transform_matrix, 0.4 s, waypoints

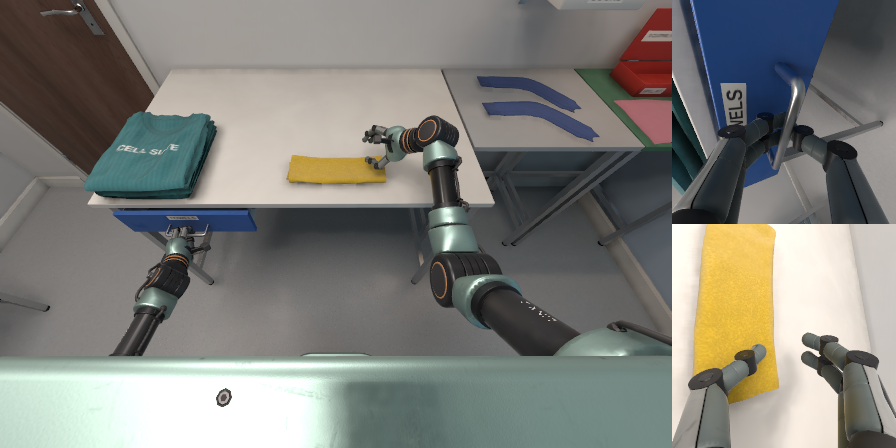R 720 -99 874, 54 53 -65, 77 0 64, 39, tips 0 -28 146, 12 28 147, -12 27 147. L 522 461 712, 85 27 -46, -43 -14 -89, 0, tips 0 6 143, 12 1 142, -12 -4 144. Base. Head 0 58. Camera 125 2 1409, 53 0 -85, 0 -100 0
right matrix: -0.344 0.767 0.541 0.720 0.847 0.005 0.532 -0.099 0.405 0.641 -0.652 0.874; gripper: 0.039; thumb: 0.000 -0.028 0.146; index: 0.012 0.028 0.147; middle: -0.012 0.027 0.147
left matrix: 0.307 -0.435 0.846 0.522 -0.952 -0.143 0.272 0.461 0.003 -0.889 -0.458 0.712; gripper: 0.000; thumb: 0.000 0.006 0.143; index: 0.012 0.001 0.142; middle: -0.012 -0.004 0.144
base: 0.000 0.000 0.000
head: -0.001 1.011

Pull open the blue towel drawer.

right matrix: -0.345 0.767 0.542 0.719 0.846 0.004 0.532 -0.099 0.406 0.642 -0.651 0.874; middle: -0.012 0.026 0.147
left matrix: 0.310 -0.435 0.845 0.501 -0.951 -0.146 0.273 0.460 0.005 -0.888 -0.459 0.714; thumb: 0.000 -0.015 0.131; index: 0.012 0.009 0.138; middle: -0.012 0.009 0.137
